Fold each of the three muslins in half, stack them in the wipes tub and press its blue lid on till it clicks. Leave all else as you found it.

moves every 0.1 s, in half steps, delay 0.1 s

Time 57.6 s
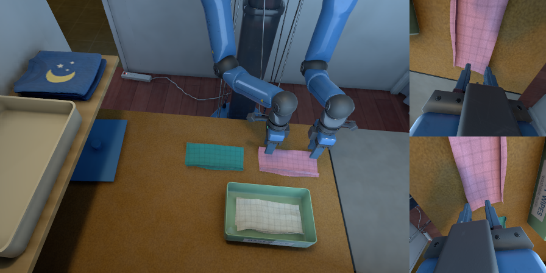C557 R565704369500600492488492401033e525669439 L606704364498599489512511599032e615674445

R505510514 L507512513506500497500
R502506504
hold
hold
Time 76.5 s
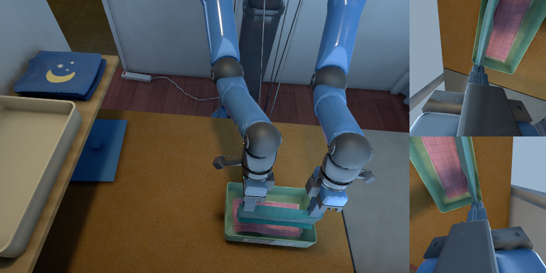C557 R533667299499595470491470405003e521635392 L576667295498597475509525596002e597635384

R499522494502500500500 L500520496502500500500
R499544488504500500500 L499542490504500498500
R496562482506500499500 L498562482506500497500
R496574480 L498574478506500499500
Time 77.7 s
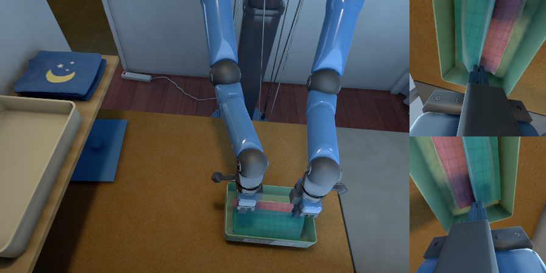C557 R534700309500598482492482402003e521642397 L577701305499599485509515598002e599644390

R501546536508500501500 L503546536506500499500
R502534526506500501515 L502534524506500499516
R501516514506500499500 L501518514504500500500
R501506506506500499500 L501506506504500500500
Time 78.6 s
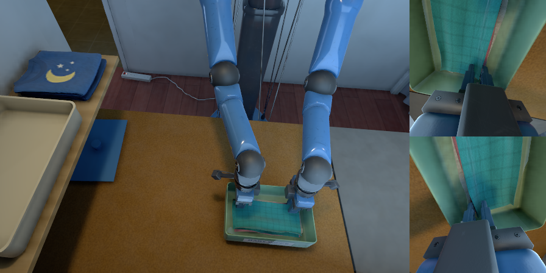C557 R535709317501599489491489401018e520646401 L578709313500600490509510599018e599649396

hold
hold
R500478500502500502500 L500478500
R500452500504500502500 L500452500502500500500
R500426498 L500428500
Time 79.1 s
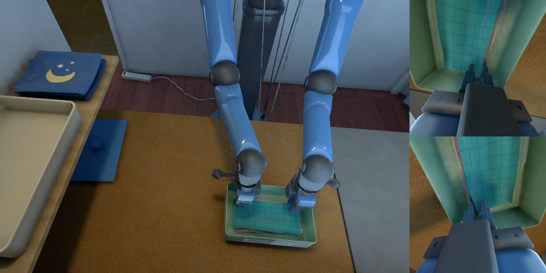C557 R535705316500600490492490401018e521646401 L578705313500600490509510599018e599649396

R494416503504502500503 L502416502504500502500
R473424513 L510422501
R448442523502504500506 L520440496502500500504
R425472533500506500500 L528472495
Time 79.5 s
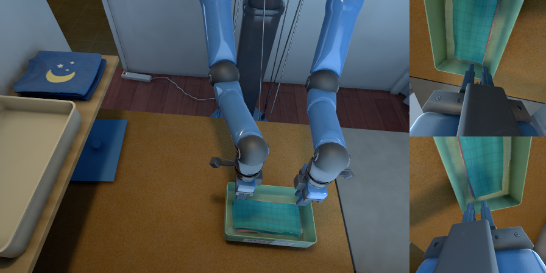C557 R531688318500600492490492401023e520645400 L579688313499600492509508599018e600647393

R411496537500508500504 L534496495500500500507
R405506539500508502500 L536504495498500502500
R407506539498506502504 L535504493
R407506541498506502500 L536504495498500502500
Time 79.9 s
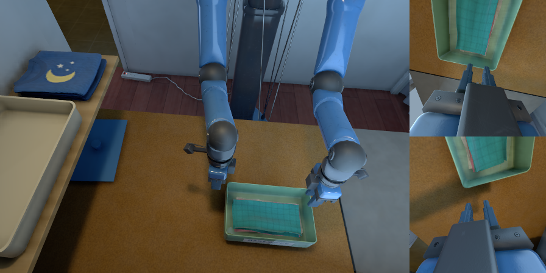C557 R512686326499600491485491402031e511652406 L587686311499600492509509599025e603647392

R407506541496508502503 L536504495498500504505
R407504541496508504500 L534504495496500504500
R407504539494508505504 L536504495496500504500
R407504539494508505500 L536504495499502506500
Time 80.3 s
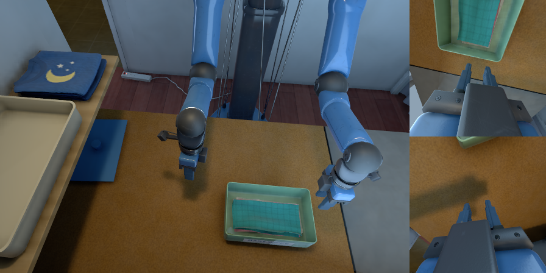C557 R491687335497599488480488403038e503658414 L594687310496599490509511599030e607648393

R407504539495508507503 L536504495499502506505
R409504539495508509500 L533504493497500506500
R409504539495508509504 L534502495497500508503
R409504539495508511500 L536502495499500508500
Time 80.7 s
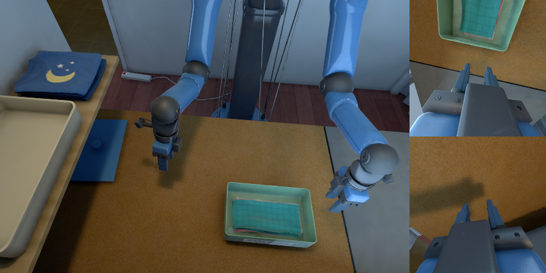C557 R471687344491598484474482405045e497662422 L602687308491599488509513599038e612649393

R407504539497510512504 L536504495501502508500
R407504539497510514500 L536506495503502508500
R409508539500510516503 L536506495503500506505
R409516539502510518500 L535508493502500504500
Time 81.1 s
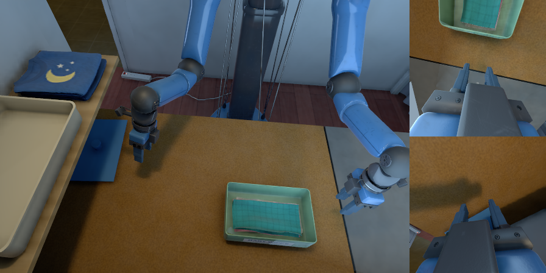C557 R450688352481597482470477407052e492664428 L610688307484598489509512599043e617648392

R409520539506510520504 L533512493502500504500
R411524539512512525500 L534514495504500502500
R415524536517512527503 L534512495506500499505
R430520529516508523500 L526510496506500497500
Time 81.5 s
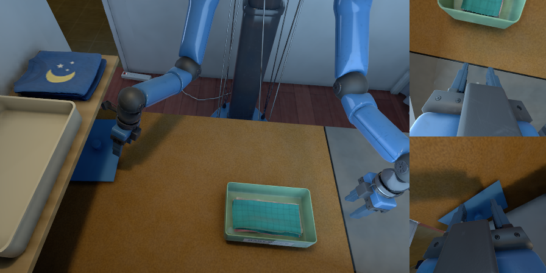C557 R431692361465593491466478409059e489665431 L618690306483598492509510599048e621645390

R448514521514504519500 L520510498504500496500
R456512518512504519500 L518508498502500496500
R458512518512504517500 L516508498504500496500
R456514520518504518500 L516510496505500491500
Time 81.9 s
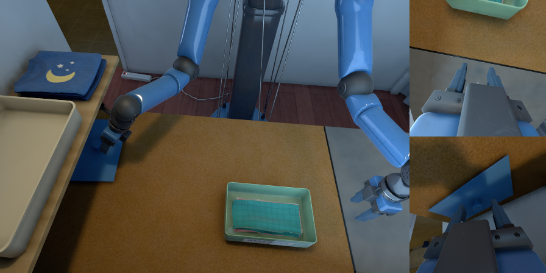C557 R419695366451587502465483408060e487664430 L622692305485599495509506599048e623643387

R456514518526502522503 L516510496505498485500
R469510511530500517500 L512508497504498482500
R484506505527498511500 L506506499504500482500
R496504502516500504500 L502504500503500488500
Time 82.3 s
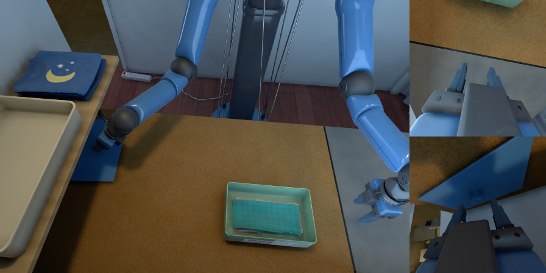C557 R411697369441578519466496406060e486662427 L625693304496600499509502600048e622640385

R500502502506500501503
hold
hold
hold
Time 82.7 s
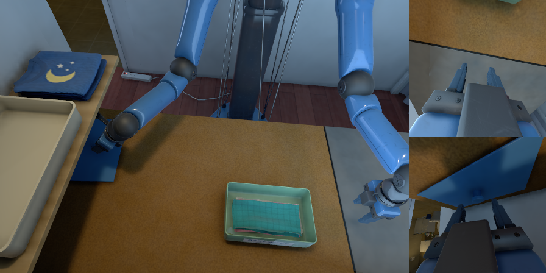C557 R410697369439576522466501406063e485661425 L625693304500600500509501600048e621639384

R500502500
hold
hold
R486518505
R475534510
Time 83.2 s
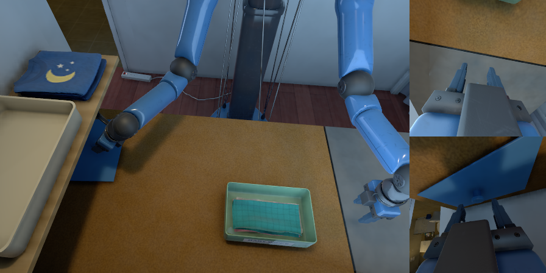C557 R410698369439576522466500406063e485661425 L625693304500600500509501600048e621639384

R469542513
R469540513
R473534511
R482524506
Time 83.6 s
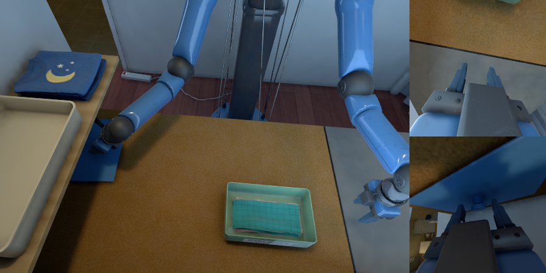C557 R403706372440576523466501406063e483660425 L625693304500600499509501600048e621639384

R492512505
R498504502
hold
R500502500500500500460
R500502500500500500460
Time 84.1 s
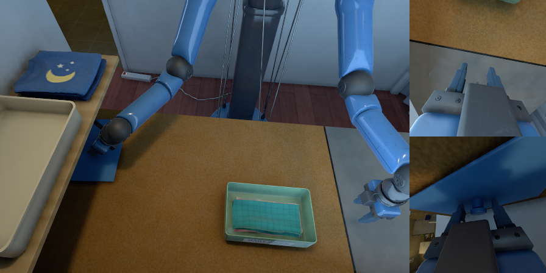C557 R402708372439576522466500406063e482660425 L625693304500600499509501600048e621639384

R500502500500500500460
hold
hold
R500502500500500500460
R500502500500500500465
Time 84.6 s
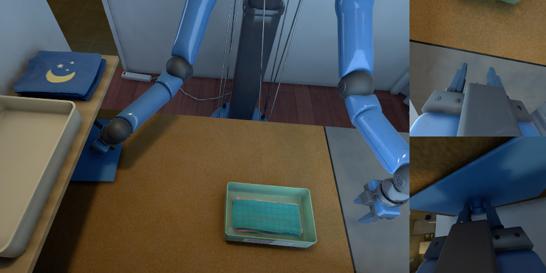C557 R402708372439576522466500406035e482660425 L625693304500600499509501600048e621639384

hold
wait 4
R500480502
R500462502
R500472500
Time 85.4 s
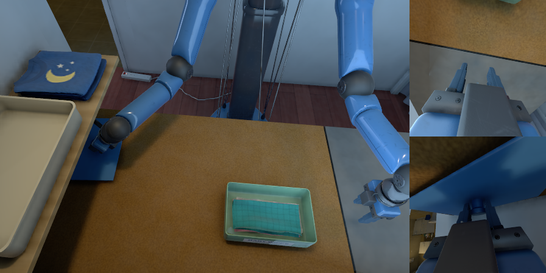C557 R402705372439576522466500406034e482660426 L625693304500600500509500600048e621639384

R500490500
hold
hold
R521498490500490500500
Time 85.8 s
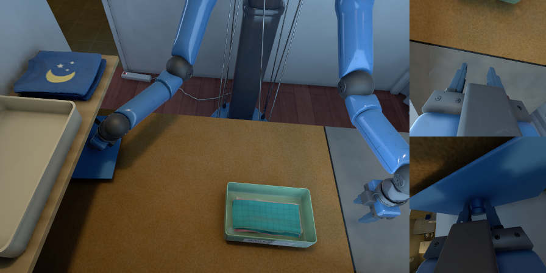C557 R402703372439576522466500406034e482660426 L625693304500600499509501600048e621639384

R546492480500478500500
R570486471500474500500
R585482464500474500500 L502502502
R591482459500474500500
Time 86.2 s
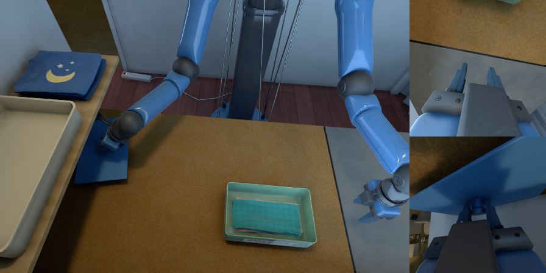C557 R413700367437576513481501402034e487663429 L625693304500600499509501600048e621639384

R593484459500474500500
R593484459500474500500
R591482459500474500500
R593482461500474500500
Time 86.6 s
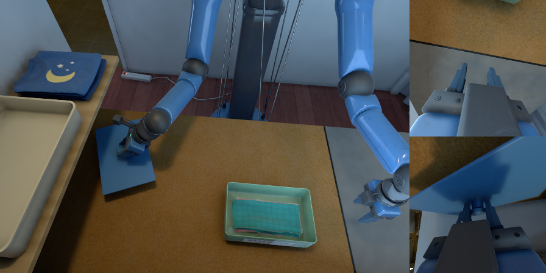C557 R433696358435576500501501400034e496667432 L625693304500600500509500600048e621640384

R593482459500474500500
R593484459500474498500
R593484459500474498500
R593482459500474500500
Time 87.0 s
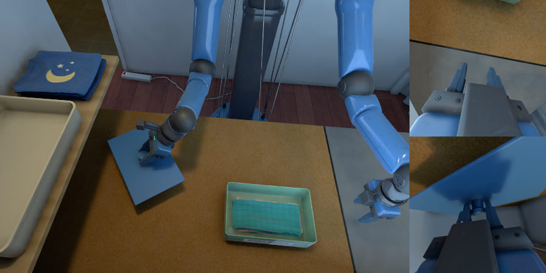C557 R454692349437576487521500402034e503668433 L625693305500600500509501600048e621640384

R593482459500474500500
R593482459498476500500
R593482459500474500500
R591482459500474500500
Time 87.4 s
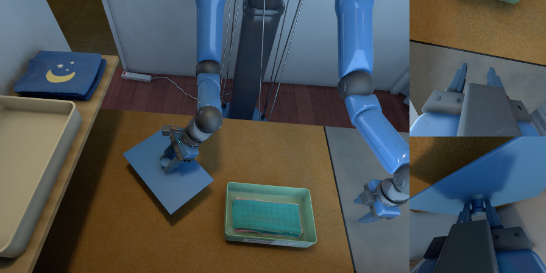C557 R475687340440576475540500408034e509667431 L625693304500600500509501600048e621640384

R591482459500474498500
R593488459500474498500
R595492459500474500500
R595496459500474500500
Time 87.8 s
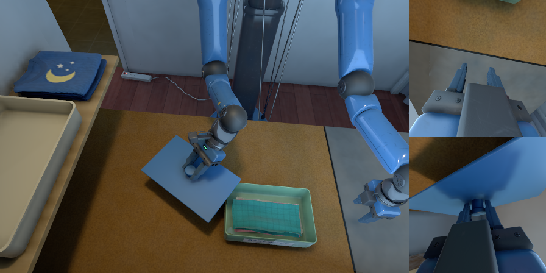C557 R495684331447576463557500418034e514665427 L625693304500600499509501600048e621640384

R595500459500474500500
R595502459498474500500
R595504459498474498500
R595504459500474498500
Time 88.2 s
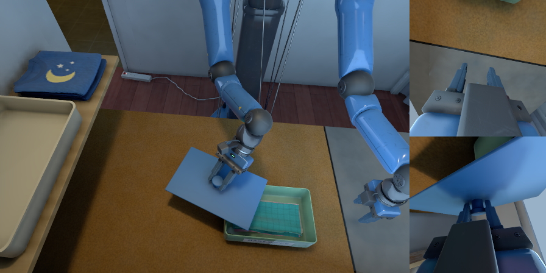C557 R516683322454576453572501431034e521663423 L625693304500600500509501600048e621640384

R595502459500472500500
R595502459500472500500
R593502461500474498500
R589502461500474498500
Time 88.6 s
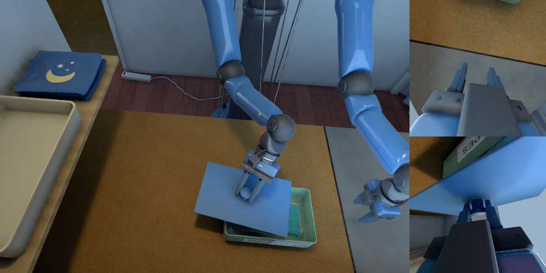C557 R537684312465576446585501447034e528658417 L625693304500600499509501600048e621640384

R581502464500476500500
R566502472500484500500
R544502482
R523500492
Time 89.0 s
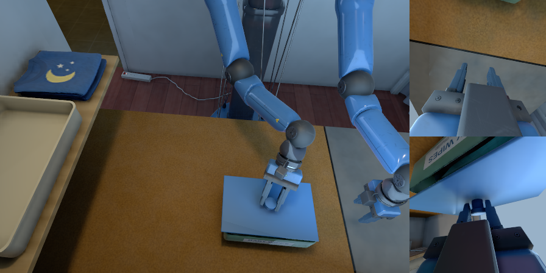C557 R553684305473576441591501459034e534652412 L625693304500600499509501600048e621640384

hold
hold
hold
hold
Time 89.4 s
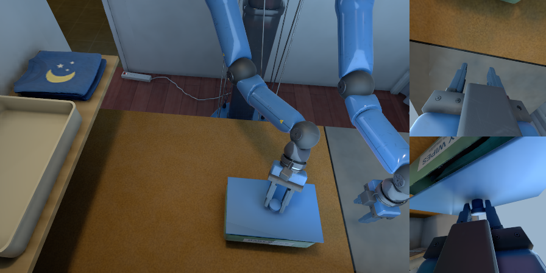C557 R555684304473576441591501459034e536650410 L625693305500600499509501600048e621640384

R500502500
R500504500
R500508500
R500512500
R500512502
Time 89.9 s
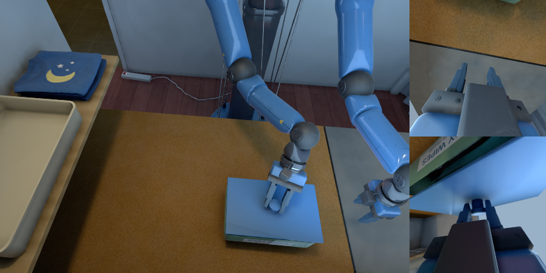C557 R555685304473576441591501459034e536650410 L625693304500600500509501600048e621640384

R500512502
R500514502
R500514500
R500512500
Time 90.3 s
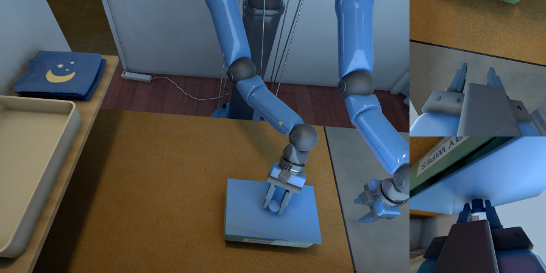C557 R555687305473576441591501459034e536650411 L625693304500600499509501600048e621640384

R500510500
R500512502
R500512502
R500512500
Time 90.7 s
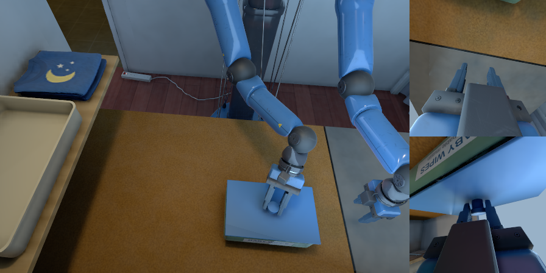C557 R555690304473576441591501459034e536650411 L625693304500600500509501600048e621640384

R500512500
R500516500
R500516500
R500520502
